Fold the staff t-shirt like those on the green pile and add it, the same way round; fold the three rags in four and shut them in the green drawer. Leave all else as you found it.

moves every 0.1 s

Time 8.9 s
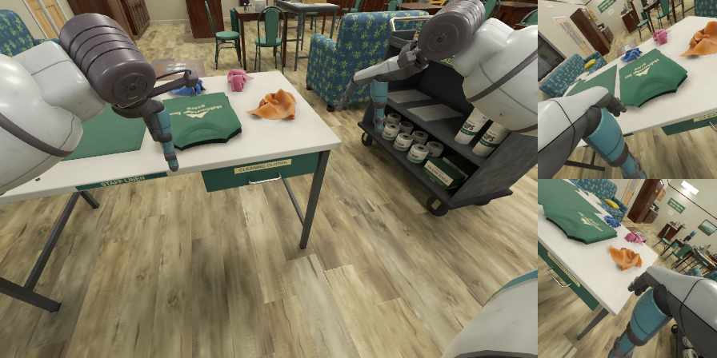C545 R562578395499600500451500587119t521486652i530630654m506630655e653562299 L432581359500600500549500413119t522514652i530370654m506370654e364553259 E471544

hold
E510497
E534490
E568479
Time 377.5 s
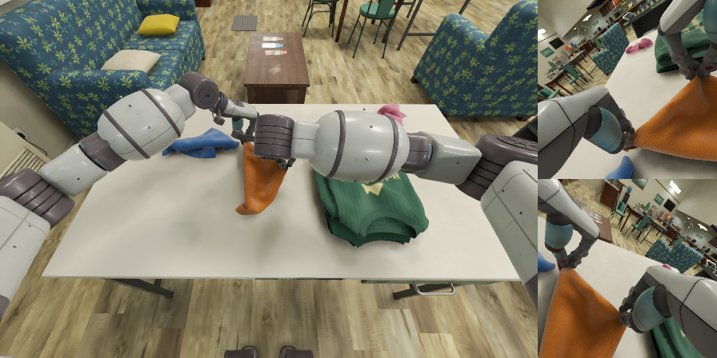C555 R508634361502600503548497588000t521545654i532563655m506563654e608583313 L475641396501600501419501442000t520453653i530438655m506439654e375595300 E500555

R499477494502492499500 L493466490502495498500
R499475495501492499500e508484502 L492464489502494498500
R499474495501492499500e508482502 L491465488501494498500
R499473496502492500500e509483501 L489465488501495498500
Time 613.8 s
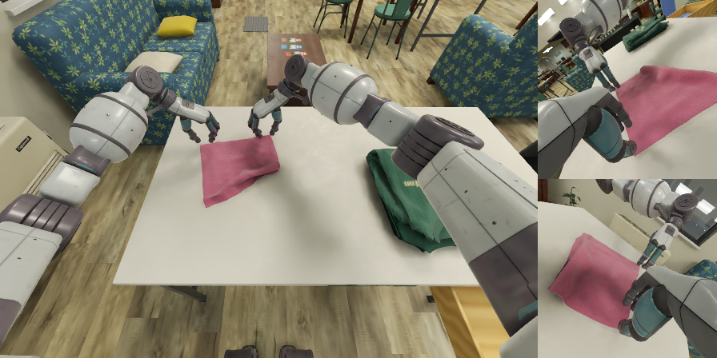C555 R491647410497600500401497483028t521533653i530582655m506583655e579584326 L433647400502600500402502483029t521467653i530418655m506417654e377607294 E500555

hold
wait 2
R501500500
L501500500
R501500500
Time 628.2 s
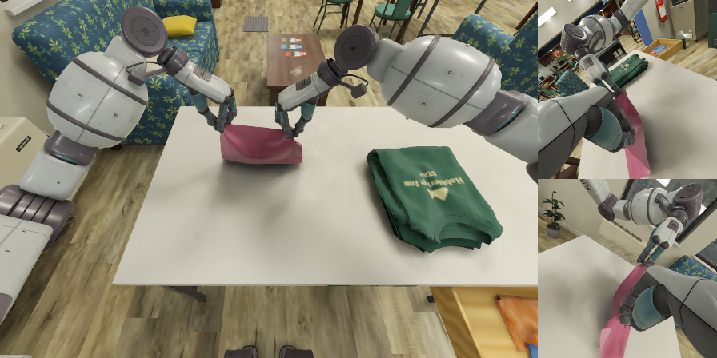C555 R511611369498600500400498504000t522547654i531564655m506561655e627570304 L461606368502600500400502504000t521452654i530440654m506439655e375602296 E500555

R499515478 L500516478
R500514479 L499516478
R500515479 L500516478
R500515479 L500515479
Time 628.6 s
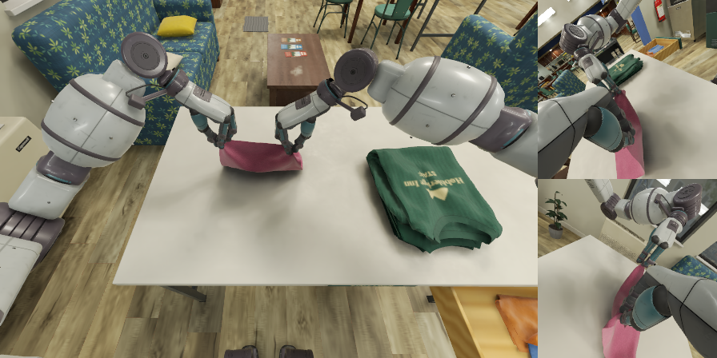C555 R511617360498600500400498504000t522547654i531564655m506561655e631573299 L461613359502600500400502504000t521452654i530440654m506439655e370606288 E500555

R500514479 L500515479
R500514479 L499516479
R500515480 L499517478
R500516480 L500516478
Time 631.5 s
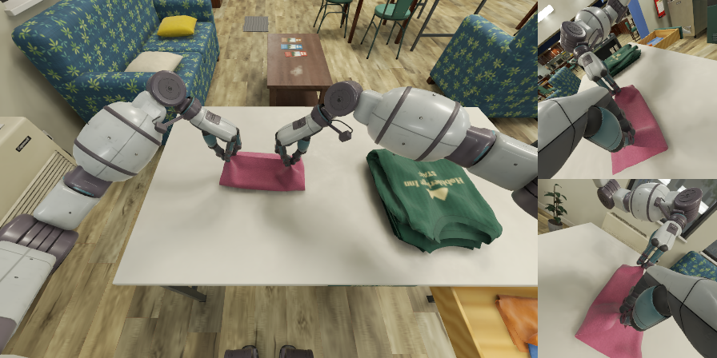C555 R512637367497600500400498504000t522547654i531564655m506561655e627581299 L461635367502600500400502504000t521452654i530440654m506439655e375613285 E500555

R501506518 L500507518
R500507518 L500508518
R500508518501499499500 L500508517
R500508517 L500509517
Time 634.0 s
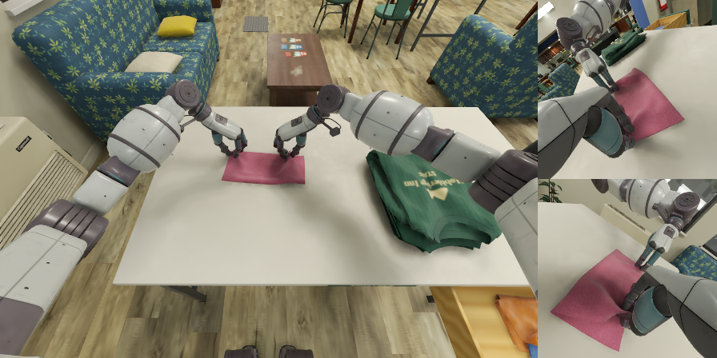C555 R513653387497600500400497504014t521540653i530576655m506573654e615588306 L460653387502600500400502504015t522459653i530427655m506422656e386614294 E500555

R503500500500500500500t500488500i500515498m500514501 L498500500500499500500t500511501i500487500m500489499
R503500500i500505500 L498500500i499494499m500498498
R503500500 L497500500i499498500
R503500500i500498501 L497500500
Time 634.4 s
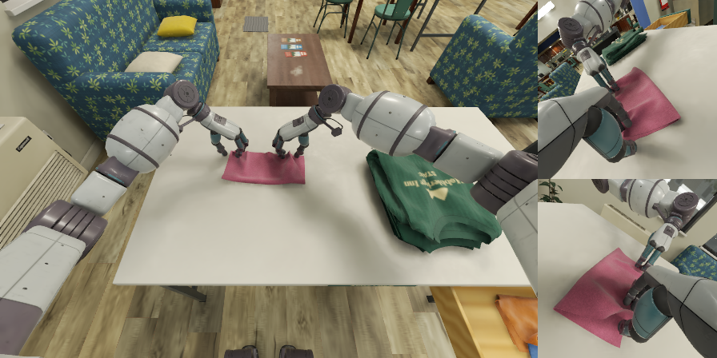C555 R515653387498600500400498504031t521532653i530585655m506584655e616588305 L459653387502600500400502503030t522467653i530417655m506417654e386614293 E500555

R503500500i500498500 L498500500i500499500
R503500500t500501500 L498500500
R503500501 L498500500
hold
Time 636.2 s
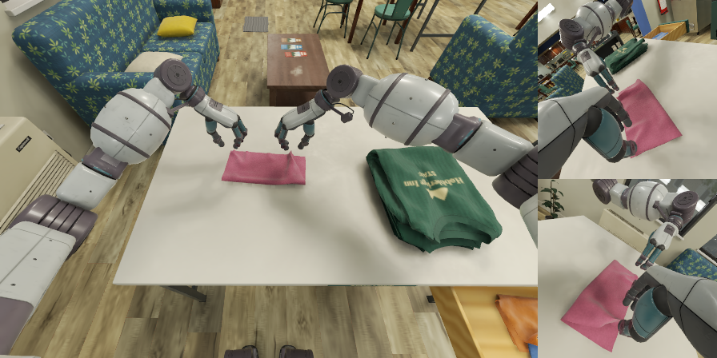C555 R516637383498600500400498504030t521533653i530583655m506584655e622581304 L460636383502600500400502504030t522467653i530417654m506417654e382610295 E500555

hold
R500500500 L500501500
hold
hold
hold
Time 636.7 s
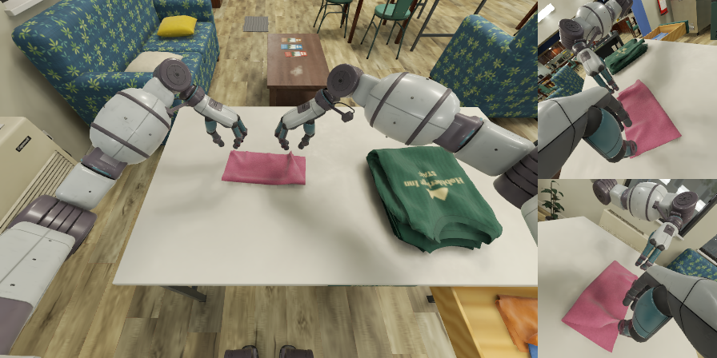C555 R516636383498600500400498504030t521533653i530583655m506584655e622581304 L460636383502600500400502504030t522467653i530417654m506417654e382610294 E500555

R500500501500501500500t500496500i500504500m500504500 L501500494t500503500i500497500m500497500
R499500501t500492500i500507500m500507500 L501499487500501500500t500507500i500493500m500493500
R498499502500501500500i500507500m500507500 L502499481t500508500i500493500m500492500
R497499502500502500500 L503500477500502500500m500495500
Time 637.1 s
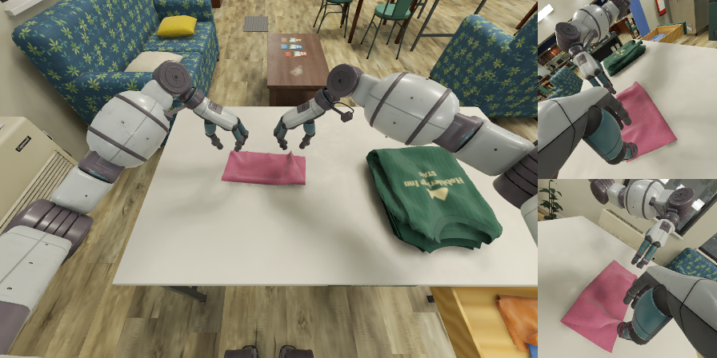C555 R516636383498600500400498505042t521527653i530589655m506589655e622581304 L460636378502600500400502505042t521473654i530411654m506411654e380611292 E500555

R496499502500502500500i500502500 L505501474i500498500
R494500502500502500500 L508500475500502500500
R491500503500502500500 L512500478499502500500
R488501503500502500500 L516501481499502499500
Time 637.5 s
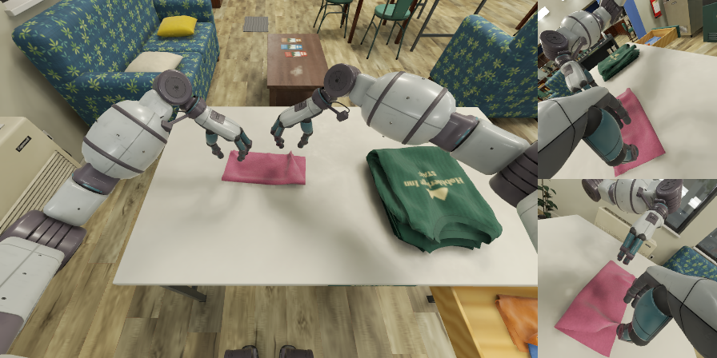C555 R513636384498600500400498508045t521525653i530591655m506591655e620581306 L464636368502600500400502508046t521475653i530409654m506409654e377613287 E500555

R486503502e493499506 L520503486
R485504502 L523504490
R484504502 L525504493
R484506501 L525506493500500500500
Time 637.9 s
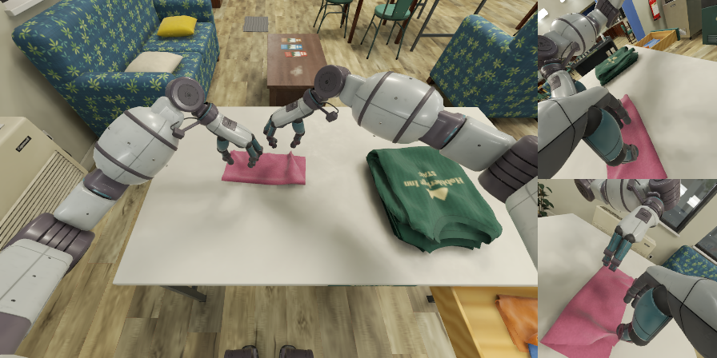C555 R507637385498600500400498509045t521525653i530591655m506591655e616581309 L473637363502600500400502509046t521475653i530409654m506409654e381616287 E500555

R484507500 L525507495
R483507500 L525507496
R482509500 L524508497
R483511500 L523510499
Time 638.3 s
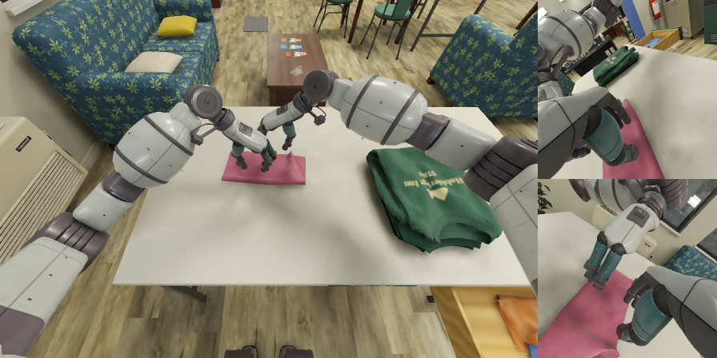C555 R500640385498600500400498509045t521525653i530591655m506591655e611584311 L484640361502600500400502509046t521475653i530409654m506409654e387619289 E500555

R484514500 L522514499
R487516501 L518517499
R491517500e494506501 L510518499
R497517499e497505499 L503518500
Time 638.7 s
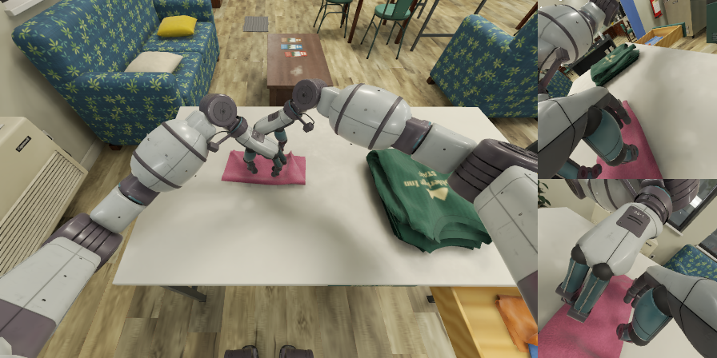C555 R494647385498600500400498509045t521525653i530591655m506591655e606587312 L491647360502600500400502509046t521475653i530409654m506409654e392622289 E500555

R500515500e499505498 L500515500
R500511500 L500510500
L500506500
hold
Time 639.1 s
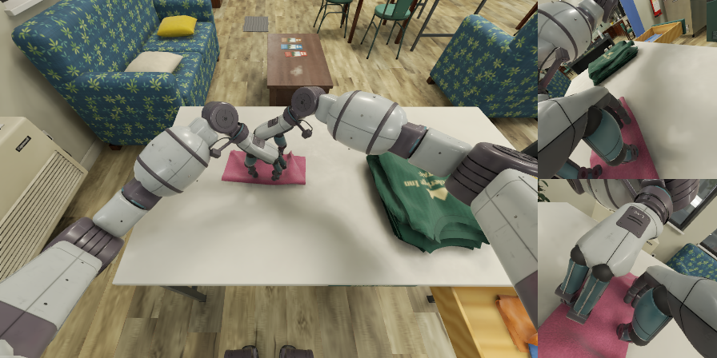C555 R494652385498600500400498509045t521525653i530591655m506591655e606589312 L491652360502600500400502509046t521475653i530409654m506409654e392624287 E500555

hold
hold
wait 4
L500499500
hold
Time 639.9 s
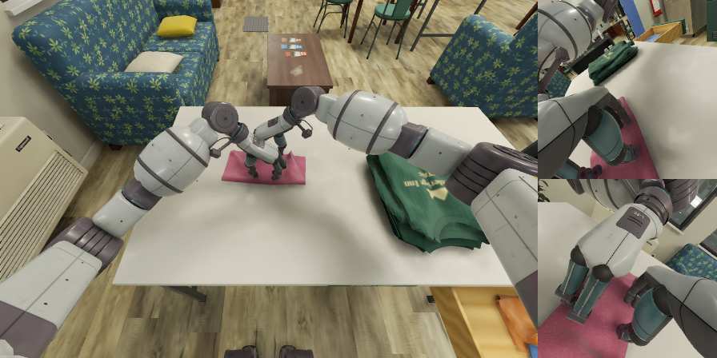C555 R494652385498600500400498509045t521525653i530591655m506591655e606589312 L492652361502600500400502509046t521475653i530409654m506409654e392624287 E500555

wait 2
L500501500
R500502500 L500503500
R500504500 L500504500
R500505500 L500504500
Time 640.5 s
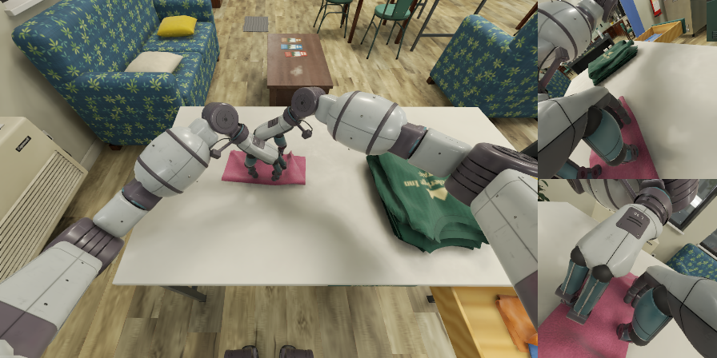C555 R494652385498600500400498509045t521525653i530591655m506591655e606589312 L491653361502600500400502509046t521475653i530409654m506409654e392624287 E500555

R500504500 L500504500
R500505500 L500504500
L500504500
L500504500
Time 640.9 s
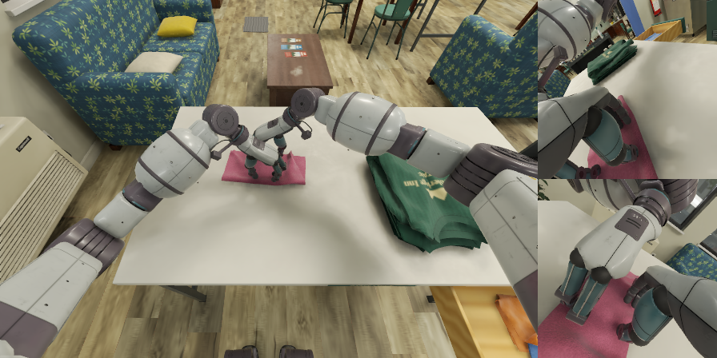C555 R494653385498600500400498509045t521525653i530591655m506591654e605589312 L491654361502600500400502509046t521475653i530409654m506409654e392624287 E500555

R500504500500500501500 L500505500
Rm499501500
Rt500503500i500497500m500497500 Lt501495500i500503500m500503500
R500505501t501505500i500495500m500495500 L500504501t501494500i500504500m500505500
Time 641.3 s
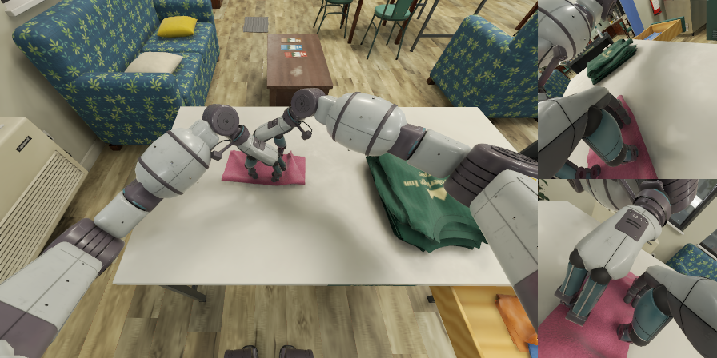C555 R494653385498600500400498509045t521525653i530591655m506591654e606589312 L491654361502600500400502509045t521475653i530410654m506409654e392624287 E500555

Li500504500
R500504501i500495500m500495500 Lt500495500i500504500m500505500
Rt500504500i500495500m500495500 Lt500495500i500504500m500505500
Ri500495500m500495500 Li500504500m500505500
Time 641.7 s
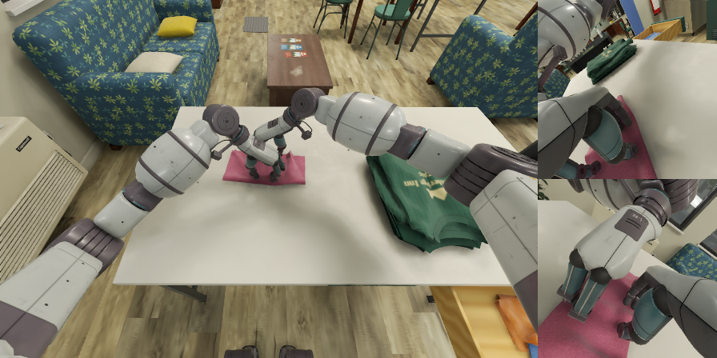C555 R494653386498600500400498509036t521528653i530584655m506584654e606589312 L491654361501600500400501509035t521471653i530415654m506416654e392624287 E500555

Rt500504500i500495500m500495500 L500503501t500495500i500504500m500505500
Rt500504500i500495500m500495500 Lt501495500i500504500m500505500
Ri500495500m500495500 Lt501495500i500504500m500505500
Rt501504500i500495500m500495500 L500504500t500495500i500504500m500505500
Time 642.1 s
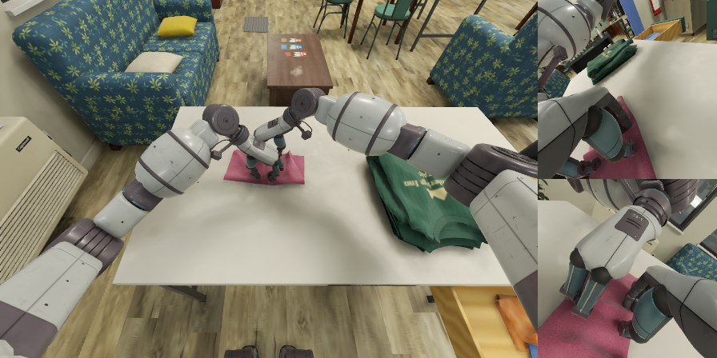C555 R494653386498600500400498509027t521531653i530578655m506578654e606589312 L491654361502600500400502509025t521467654i530420654m506422654e392624287 E500555

R500505500t501505500i500495500m500495500 Lt500494500i500504500m500505500
Ri500495500m500495500 Lt500494500i500504500m500505500
Rt500505500i500494500m500495500 Lt501494500i500505500m500505500
Rt500505500i500494500m500495500 Lt501494500i500505500m500505500
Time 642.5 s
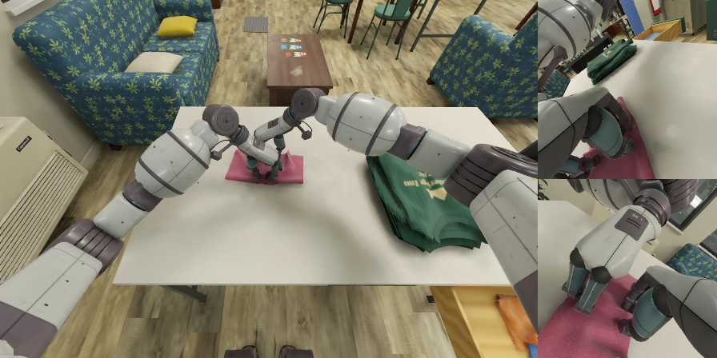C555 R494653386498600500400498509018t521534653i530572655m506573655e606589312 L491654361502600500400502509015t521462654i530424655m506428655e392624287 E500555

Rt500505500i500494500m500495500 Lt501493500i500505500m500505500
R500504501t501501500i500493500m500495500 Lt501493500i500505500m500505500
Ri500493499m500495500 Lt501493499i500505500m500505500
Ri500493499m500495500 Lt501493499i500505500m500506500
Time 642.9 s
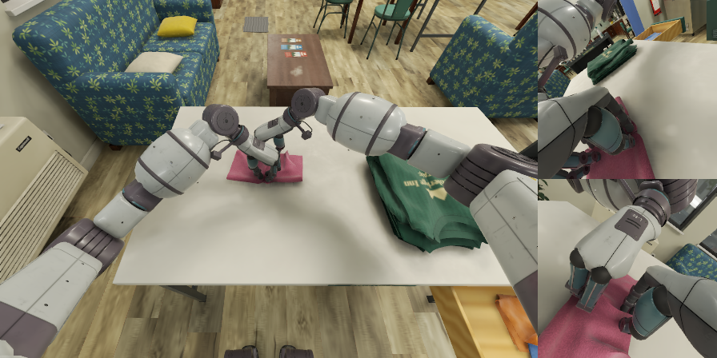C555 R494653386498600500400498509009t521536653i530566655m506567655e606590312 L491654361502600500400502509004t521456654i530430655m506433655e392624287 E500555

R500505500m500495500 Lt500493500i500506500m500506500
Rt500503500i500498500m500499500 Lt500499499i500506499
Rt501510499i500495498m500498499 Lt500499499i500507499m500501499
Rt501516497i499491497m500496498 Lt501491498m500504498
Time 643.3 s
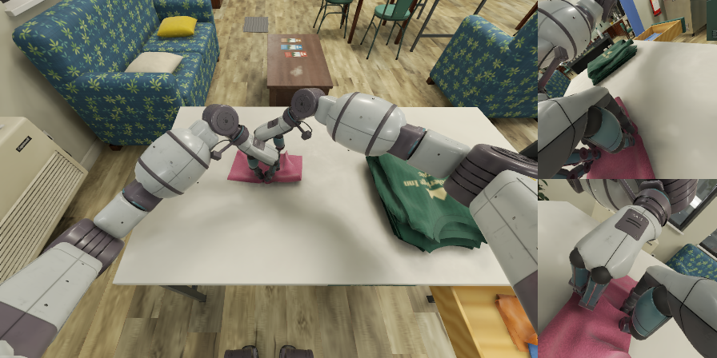C555 R494653385497600500400497509003t521538653i530561654m506563654e606590312 L491654361502600500400502509000t521455654i530435655m506437656e392624287 E500555

Rt502519495i499489496m500494498 Lt501484496i500508497m500506497
Rt502519495m500494498 Lt502478493i499511495m501508496
Lt502480493m501508496
Ri500490496
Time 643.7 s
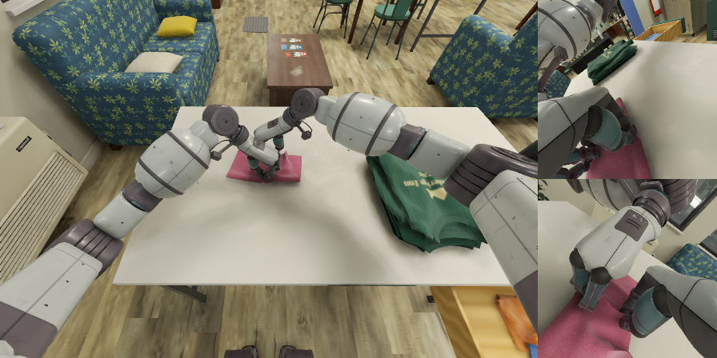C555 R494653385498600500400497509000t521540653i529560654m506560654e606590312 L492654361503600500400503509000t521449653i530438654m506437655e392625287 E500555

Rt502519495m501496498
L500505501
Rt501519494
Rm500495498
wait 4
L499504500
hold
hold
L500505501
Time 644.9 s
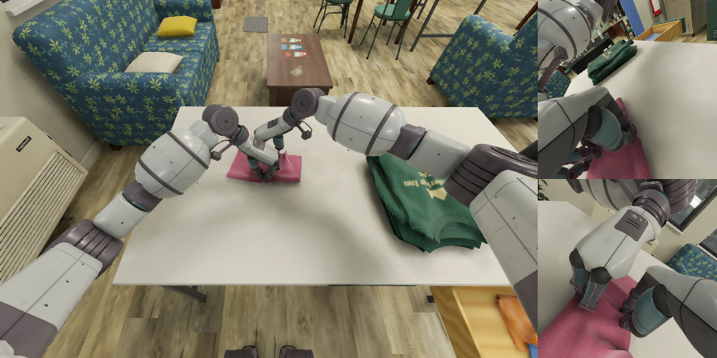C555 R494653385497600500400497509000t522540654i531560654m505559654e606590312 L492654361503600500400503509000t520450653i530438654m505437655e392625287 E500555

hold
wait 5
R501501501 L499500500
R501496500 L499495500
R500489501 L500489501
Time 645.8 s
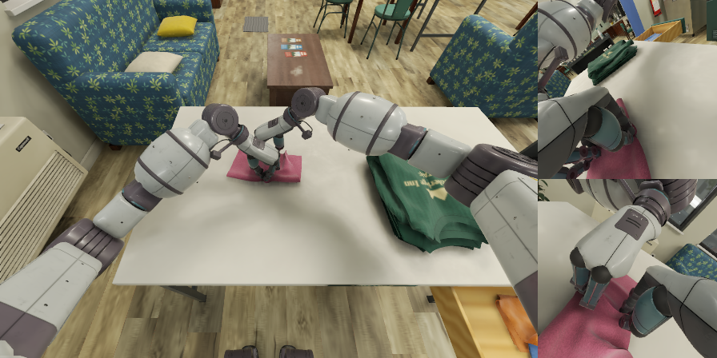C555 R494652385497600500400497509000t522540653i531560654m505559654e606589311 L491653360503600500400502509000t520449653i530438654m505438655e392624287 E500555

R500483500 L500483501
R500481500 L500481500
R500483499 L500482499
R500485500 L500484499
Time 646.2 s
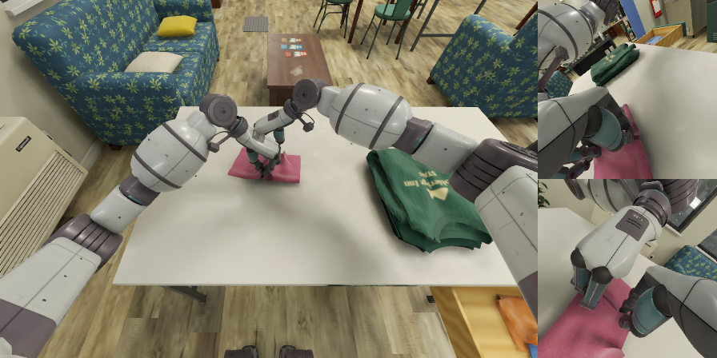C555 R494644385497600500400497509000t522541653i531560654m505559654e607586312 L492645361502600500400502509000t520449653i530438654m505438655e392622289 E500555

R500486500 L500486500
R500489500 L500490501
R500493500 L500493501
R500497500 L500496500
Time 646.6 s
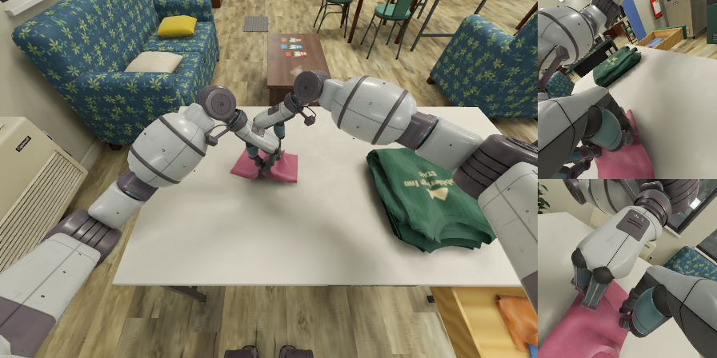C555 R494639385497600500400497509000t522541653i531560654m505559654e608585313 L492640361502600500400502509000t520449653i530438654m505438655e391620291 E500555

hold
hold
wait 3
R500501500 L500501499
hold
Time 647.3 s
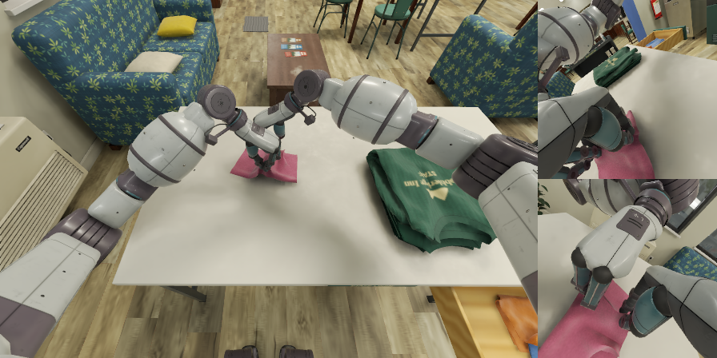C555 R494639385497600500400497509000t522541653i531560654m505559654e608585313 L492640361502600500400502509000t520449653i530438654m505438655e391620291 E500555

L500501500
R500501500
hold
R500499499e501496501 L500499500
R500493500 L500493500
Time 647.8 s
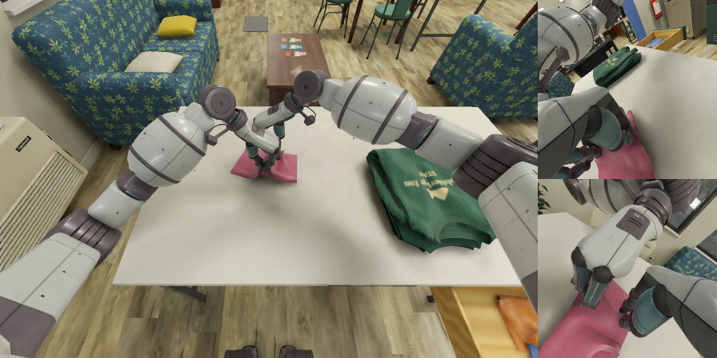C555 R494639385497600500400497509000t522541653i531560654m505559654e608584313 L492640361502600500400502509000t520449653i530438654m505438655e391620291 E500555

R500485500 L500484499
R500477499 L499475499
R499470499 L499469499
R498467498 L499467498
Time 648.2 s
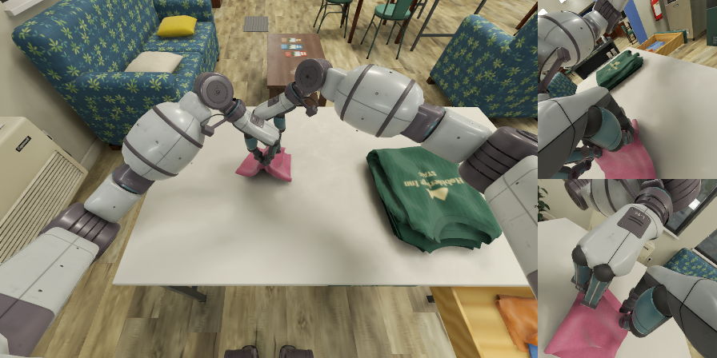C555 R494630385497600500400497509000t522541653i531560654m505559654e609580314 L491630361503600500400502509000t520449653i530438654m505438655e391617294 E500555

R498469496500499499500e502484505 L499468495
R496471490e504484504 L497470490
R495474483499499500500e505487502 L496474483499499500500
R493480475499498500500 L494480476499498500500
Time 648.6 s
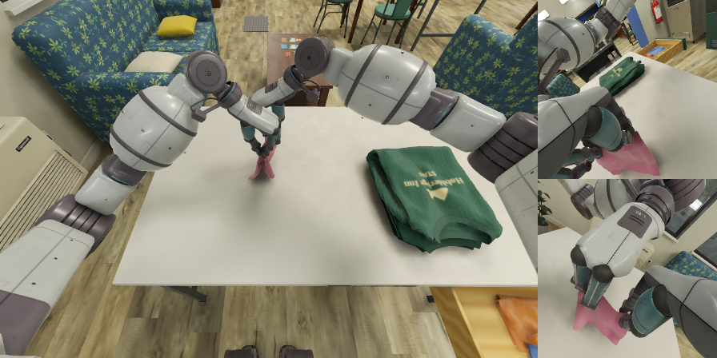C555 R492618380498600500400498508000t522541653i531560654m505559654e611574315 L490618356502600500400502508000t520449653i530438654m505438655e389614296 E500555

R492483472500498500500 L494483472500498500500
R491490469500498500500 L493490469
R491494469499498500500 L493495468499498500500
R491497469499498500500 L492497468499498500500
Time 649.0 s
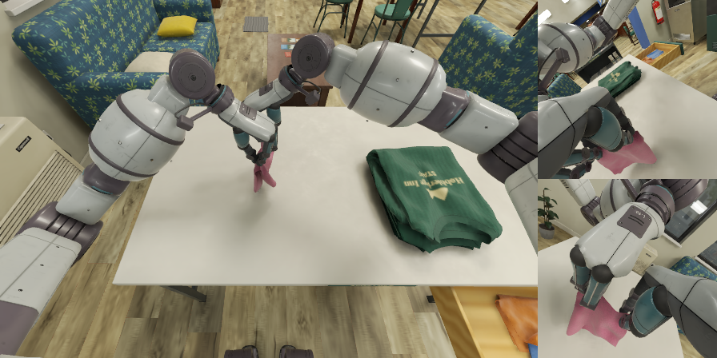C555 R489613368498600500400498505000t522541653i531560654m505559654e613573314 L487612343502600500400502505000t520449653i530438654m505438655e383614291 E500555

R490498468500498500500e505499497 L492498469499498500500
R490499468500498500500e504499497 L491500468499498500500
R490499469499498500500e502501498 L491500468
R490500471499498501500e501502499 L492499472500499500500
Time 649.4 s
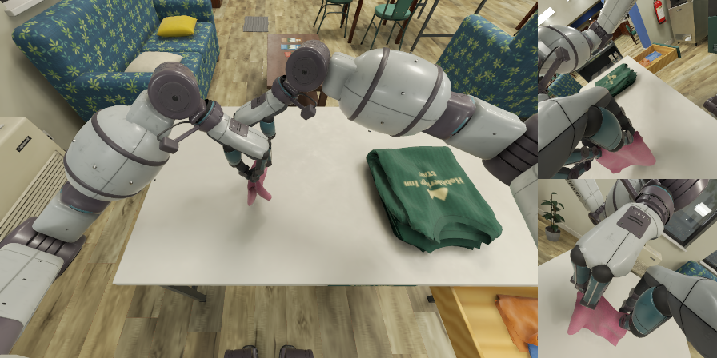C555 R484612354498600500400498502000t522541653i531560654m505559654e615573313 L484612330502600500400502502000t520449653i530438654m505438655e376615283 E500555

R491500475499498500500 L494500476500499500500
R494499482 L495500482499499500500
R496499488500499500500 L496500487499499500500
R498501494
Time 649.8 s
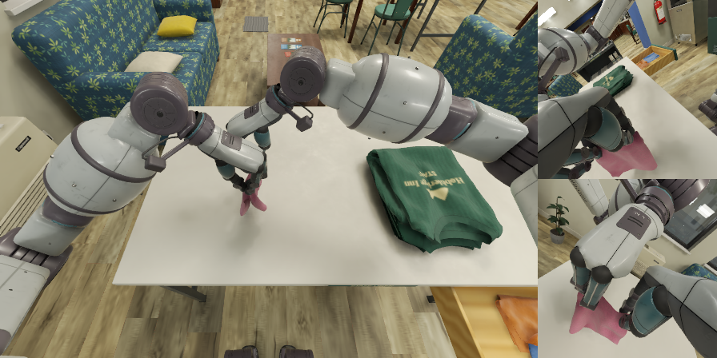C555 R482611346498600500400498501000t522541653i531560654m505559654e615573313 L482611321502600500400502500000t520449653i530438654m505438655e371616278 E500555

L499500498
hold
R500500500
hold
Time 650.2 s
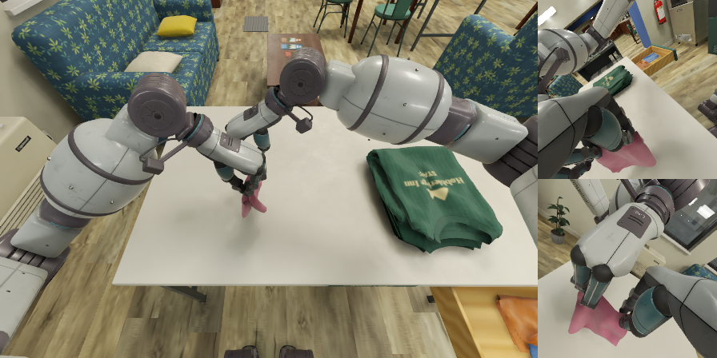C555 R481612345498600500400498500000t522541653i531560654m505559654e615574312 L481611320502600500400502500000t520449653i530438654m505438655e371615277 E500555

hold
hold
hold
hold
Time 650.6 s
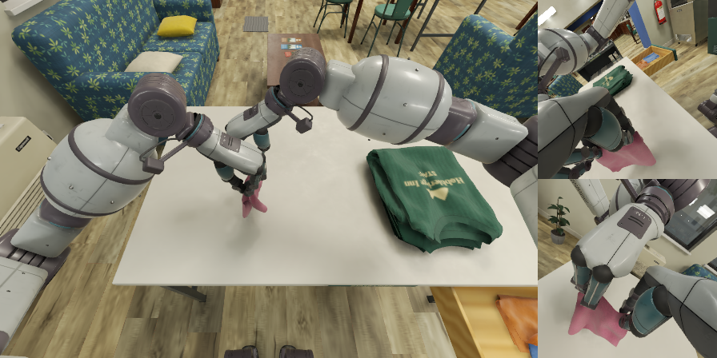C555 R481612345498600500400498500000t522541653i531560654m505559654e615574312 L481611321502600500400502500000t520449653i530438654m505438655e371615278 E500555

hold
hold
hold
hold
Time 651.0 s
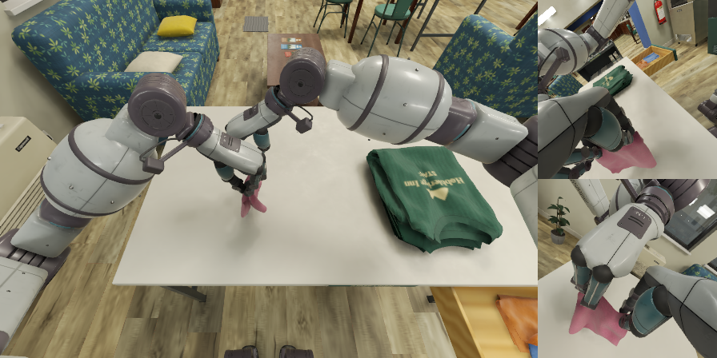C555 R481612345498600500400498500000t522541653i531560654m505559654e615574312 L481611321502600500400502500000t520449653i530438654m505438655e371615278 E500555

hold
hold
hold
hold
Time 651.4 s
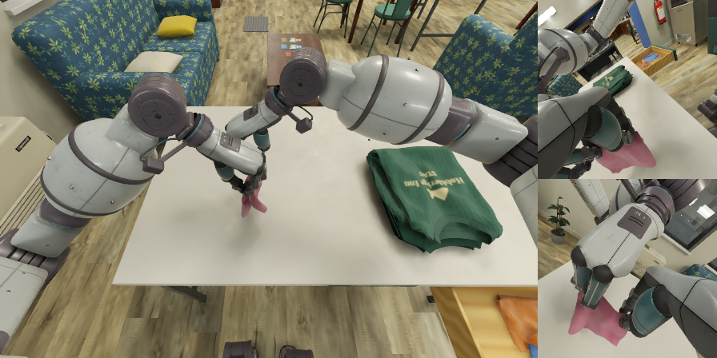C555 R481612345498600500400498500000t522541653i531560654m505559654e615574312 L481611321502600500400502500000t520449653i530438654m505438655e371615278 E500555

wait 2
B499499500
B498497499
B496494498
B493491498
